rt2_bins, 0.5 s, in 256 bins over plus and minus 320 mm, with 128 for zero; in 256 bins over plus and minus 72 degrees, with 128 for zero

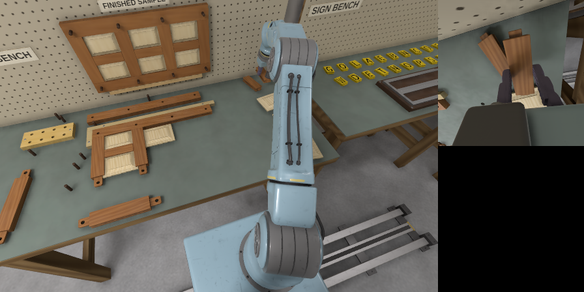R 732 -271 72, 25 -1 -97, -3 -100 0, 33. Base. Camera 10 161 635, 56 -19 -80, -31 -95 0

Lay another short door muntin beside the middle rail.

0 104 175 129 128 128 169 254 128 128 128
